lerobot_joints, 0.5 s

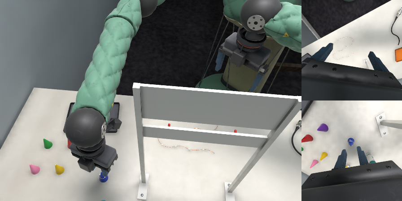R joints 87 0 -89 37 -94 85 -164, 1057 65 83, 5 1 -100, -34 94 0, 32. L joints 91 53 -80 126 96 -98 74, 613 190 222, 0 0 -100, 0 100 0, 110. Torso joints 599. Camera 1144 363 746, -43 -44 -79, -70 71 -1
{"right_j1.pos": 87.1, "right_j2.pos": 0.2, "right_j3.pos": -89.3, "right_j4.pos": 36.5, "right_j5.pos": -93.6, "right_j6.pos": 84.6, "right_j7.pos": -163.5, "right_grip.pos": 29, "left_j1.pos": 91.2, "left_j2.pos": 52.6, "left_j3.pos": -80.2, "left_j4.pos": 125.9, "left_j5.pos": 96.3, "left_j6.pos": -98.3, "left_j7.pos": 73.8, "left_grip.pos": 100, "t1.pos": 598.8}

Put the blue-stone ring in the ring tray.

{"right_j1.pos": 84.9, "right_j2.pos": -0.1, "right_j3.pos": -90.0, "right_j4.pos": 35.7, "right_j5.pos": -94.2, "right_j6.pos": 82.4, "right_j7.pos": -164.2, "right_grip.pos": 29, "left_j1.pos": 91.2, "left_j2.pos": 52.6, "left_j3.pos": -80.2, "left_j4.pos": 125.9, "left_j5.pos": 96.3, "left_j6.pos": -98.3, "left_j7.pos": 73.8, "left_grip.pos": 100, "t1.pos": 598.8}
